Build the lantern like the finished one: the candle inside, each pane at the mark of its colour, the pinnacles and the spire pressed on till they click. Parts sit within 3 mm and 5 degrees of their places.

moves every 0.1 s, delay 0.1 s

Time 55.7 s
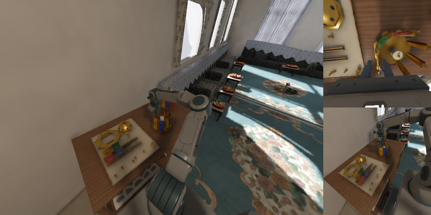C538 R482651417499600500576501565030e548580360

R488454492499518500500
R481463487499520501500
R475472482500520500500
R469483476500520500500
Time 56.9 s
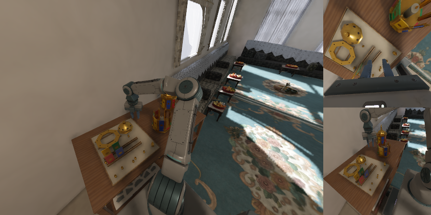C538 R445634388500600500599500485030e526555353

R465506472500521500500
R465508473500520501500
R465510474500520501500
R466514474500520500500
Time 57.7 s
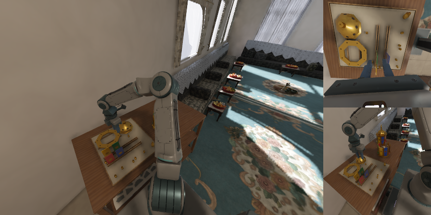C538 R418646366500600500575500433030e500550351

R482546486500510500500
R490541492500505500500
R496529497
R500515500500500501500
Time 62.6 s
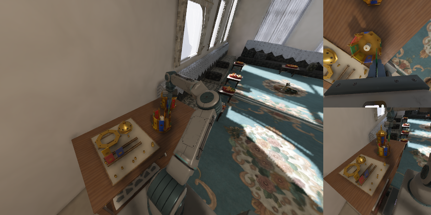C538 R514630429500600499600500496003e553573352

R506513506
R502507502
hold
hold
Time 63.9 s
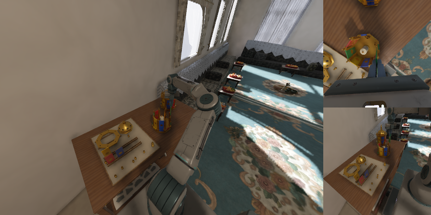C538 R515636430500600500600500496003e554575353

R501513502
R501510502
R501509502
hold
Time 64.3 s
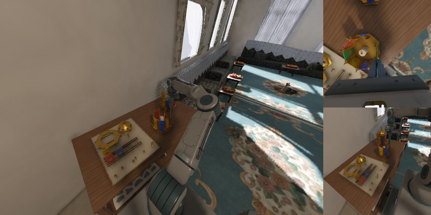C538 R515640430500600500600500497003e555577354

hold
hold
R500512502
R500525502
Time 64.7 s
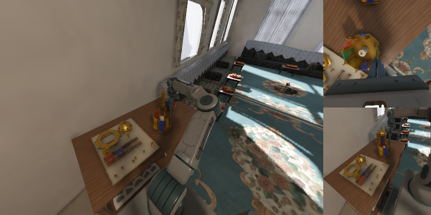C538 R515642430500600500600500497003e555578354

R501537502
R501541502
R501543501e506510500
R500541502
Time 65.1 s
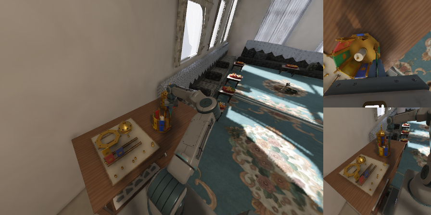C538 R515658430500600500600500497003e557585356

R500531502
R500520502
R500510501
hold
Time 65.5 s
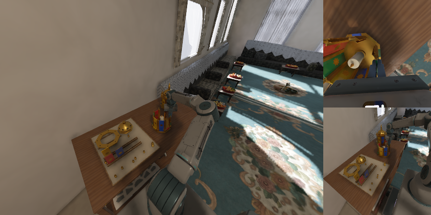C538 R515667430500600500600500496003e558589358

hold
R500502502500500501527
hold
hold
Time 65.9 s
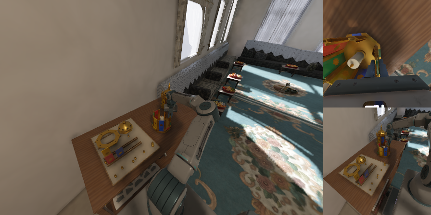C538 R515667430499600500600501496030e558590357

hold
hold
hold
R501494502
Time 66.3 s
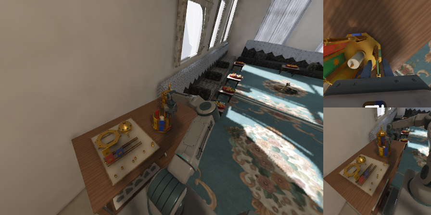C538 R515667430499600500600501496030e558590357

R501482502
R500467502
R499455500500501500500
R496448498499504500500
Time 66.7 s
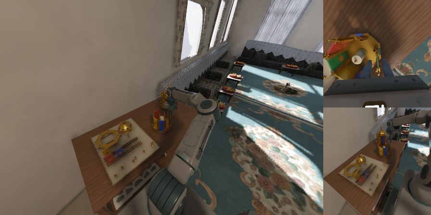C538 R515655430499600500600501496030e558583355

R491446494499506500500
R483451488500508500500
R475459480500509500500
R467471473500510500500
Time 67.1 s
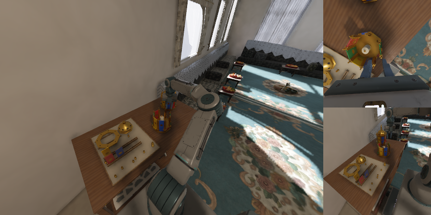C538 R510636425500600500599500487030e555574352

R461486469500510500500
R458498466500510500500e487471485
R458505465499510501500e486474488
R458508466499510501500e482475490
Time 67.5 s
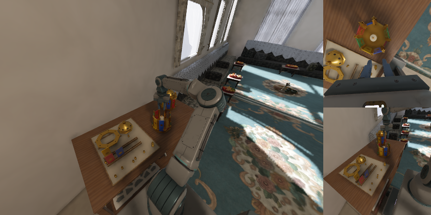C538 R493631412500600501596500473030e552563347

R458509466500510501500e478474491
R457509465500510500500e475476492
R457508465500510500500
R457509465499510501500
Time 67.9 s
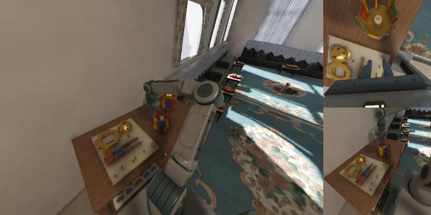C538 R476634397500600501591500460030e546557345

R457509465500509501500
R458509465500509501500
R458508465500510500500
R458508465499510500500e458484500
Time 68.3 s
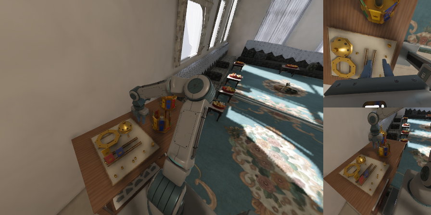C538 R456638380500600501584500446030e532549344

R457508465499510501500e457486501
R457510466500510501500e454488500
R458511465500510501500e450489499
R459515466500509500500e449493501
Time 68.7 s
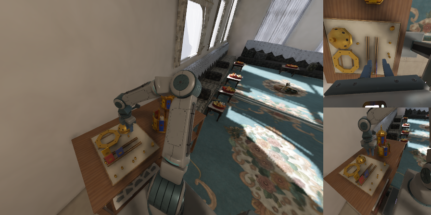C538 R438641365500600500575500434030e519545345

R462522468500509500500e447498505
R467532473500507501500
R475540479500504501500
R485540487
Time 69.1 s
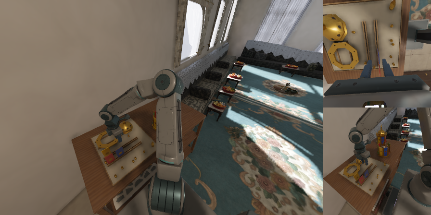C538 R425654353500600501569500427030e503548349

R493532495
R498521499
hold
hold
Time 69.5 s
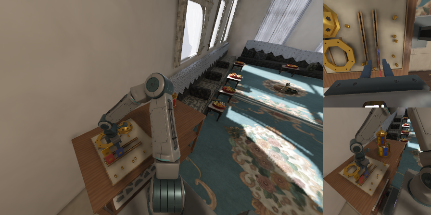C538 R423663351500600501568501427030e497552352

hold
hold
R501509500
R501517500
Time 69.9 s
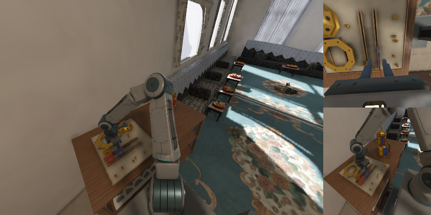C538 R423663351500600501568501427030e497552352

R501524500
R501524501
R501521501
R501514501500501500500
